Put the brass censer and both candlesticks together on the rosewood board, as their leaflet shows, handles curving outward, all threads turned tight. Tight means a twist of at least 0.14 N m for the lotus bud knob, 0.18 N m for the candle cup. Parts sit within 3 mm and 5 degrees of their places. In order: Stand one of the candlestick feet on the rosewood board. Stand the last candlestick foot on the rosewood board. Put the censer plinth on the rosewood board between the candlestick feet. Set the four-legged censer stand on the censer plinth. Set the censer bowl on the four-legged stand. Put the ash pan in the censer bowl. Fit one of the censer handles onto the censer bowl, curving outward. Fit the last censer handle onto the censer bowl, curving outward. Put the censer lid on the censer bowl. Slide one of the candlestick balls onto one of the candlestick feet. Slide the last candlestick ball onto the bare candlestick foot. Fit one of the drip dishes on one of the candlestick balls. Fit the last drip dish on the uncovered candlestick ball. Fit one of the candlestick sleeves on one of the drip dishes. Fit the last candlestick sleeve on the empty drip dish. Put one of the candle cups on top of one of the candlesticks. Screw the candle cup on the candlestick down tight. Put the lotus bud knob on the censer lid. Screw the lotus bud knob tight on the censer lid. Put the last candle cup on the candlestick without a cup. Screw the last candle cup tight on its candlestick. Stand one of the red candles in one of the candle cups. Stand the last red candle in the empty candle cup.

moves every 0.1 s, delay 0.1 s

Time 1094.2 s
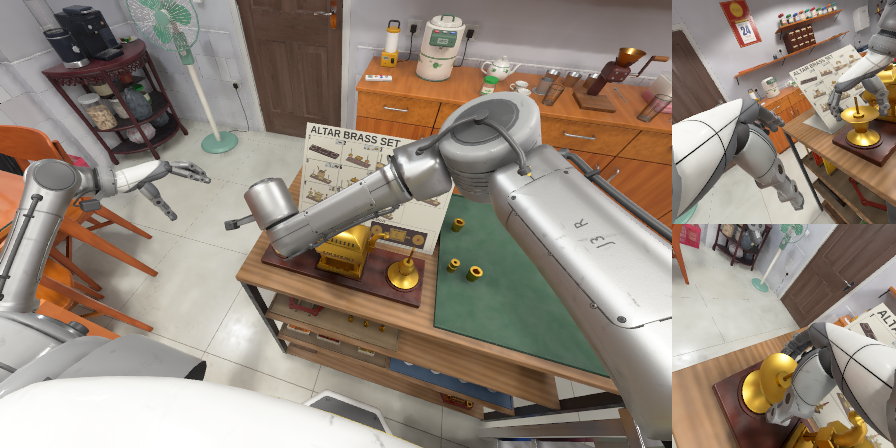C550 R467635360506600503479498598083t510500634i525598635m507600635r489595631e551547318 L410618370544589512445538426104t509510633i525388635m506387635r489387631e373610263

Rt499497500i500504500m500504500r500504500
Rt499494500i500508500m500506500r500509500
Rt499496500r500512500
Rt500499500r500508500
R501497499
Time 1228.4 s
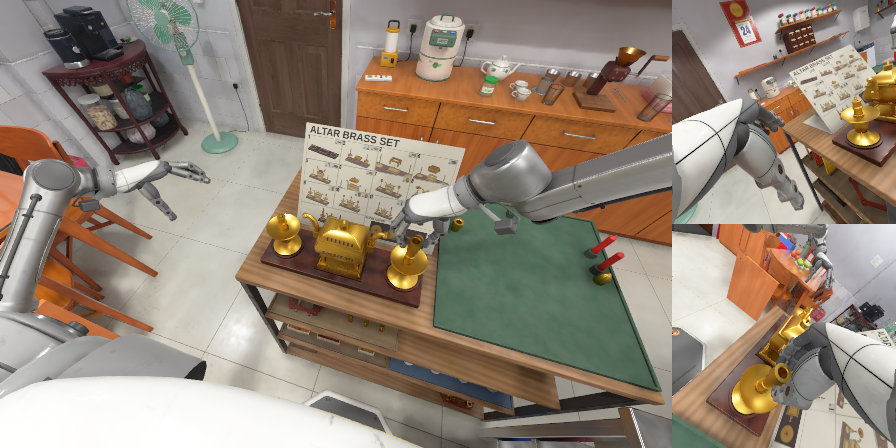C550 R547618336500600499402500522031t515527634i526574635m506574636r489543571e620510290 L410618370544589512445537426104t509510633i525388635m506387635r489387631e372609263

R500495498t501504501i500495500m500494500
R501495499t501504500i500495500m500494500
Ri500495500m500494500
Rt500501500i500497500m500494500
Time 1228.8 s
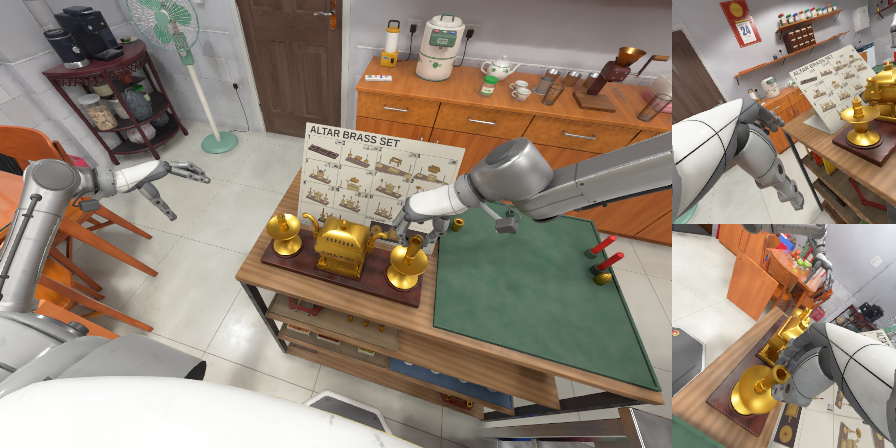C550 R547617336500600499402500522024t515529635i526570636m506569636r489543571e620509290 L410618370544589512445538426104t509510633i525388635m506387635r489387631e372609263

Ri499499500m500494500
R500500498t500502499i499497499m500499499
R501501498t501513497i499493498m500495497r500500499
R501502498t502522493i498489496m500492495r500500497
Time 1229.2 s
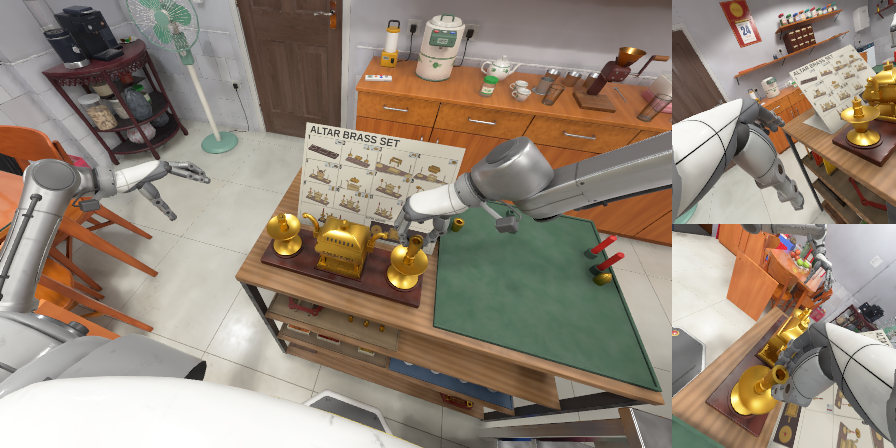C550 R547617336500600499402500522022t515529635i526569636m506564636r489543571e620509290 L410618370544589512445538426104t509510633i525388635m506387635r489387631e373609263

R501502499500503500500t502522493i498489497m500491496
R501502498500515500500t502524492i498488496m500490495r500500497
R502502498500525500500t502526491i498486496m499489495r500500497
R502501497501520500500t503528490i497484495m499489495r500500497
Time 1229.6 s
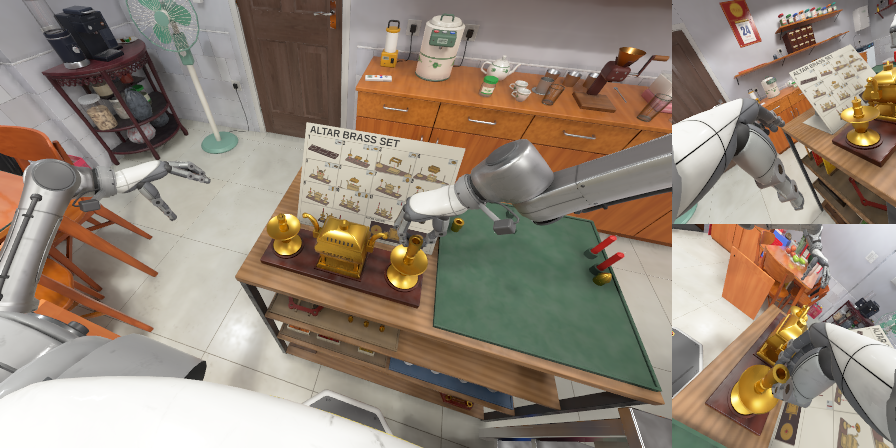C550 R547618336500600499405501531018t515531634i526568635m507563635r489543568e621510289 L410618370544589512445537426104t509510633i525388635m506387635r489387631e372609263

R501501497t503528490r500500497
R500501498500502500500t502527490i496483494r500501497
Rt502527490r500501497
Rt502527490m500491496r500501497
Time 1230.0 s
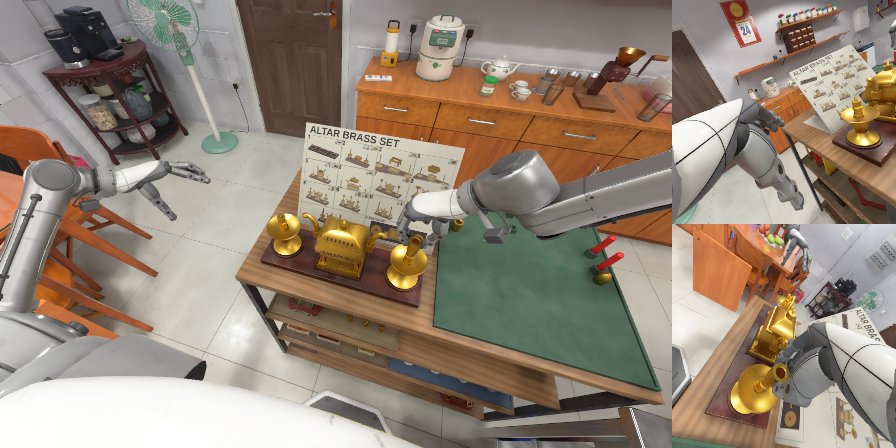C550 R547618336500600500411500546017t516532634i527569636m506562634r489543564e623510288 L410618370544589512445538426104t509510633i525388635m506387635r489387631e372609264

Rt502527490r500501498
Rt502527490r500501498
R500502497500503500500t502527490r500502499
R500502497500513500500t502527490
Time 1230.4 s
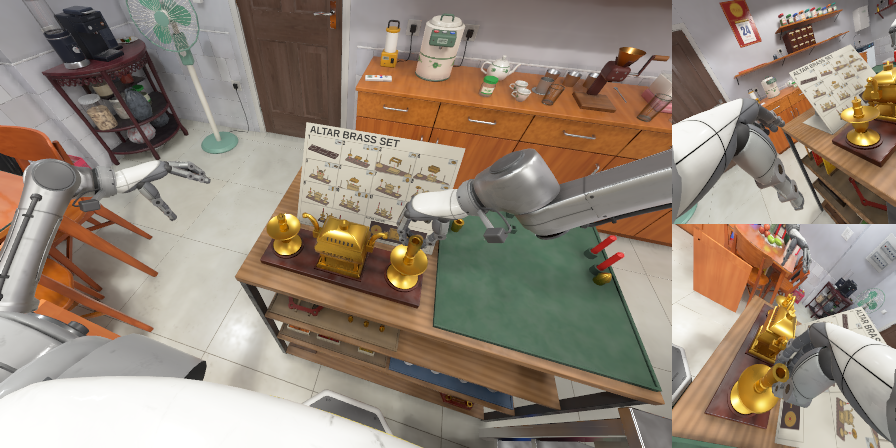C550 R547618336500600500411500546017t516532634i527569636m506562635r489545561e623510288 L410618370544589512445538426104t509510633i525388635m506387635r489387631e372609264

R500502497500521500500t502527490
R500501497500516500500t502527490i496483494
R500501497500507500500t502527490
R500502498t502527490
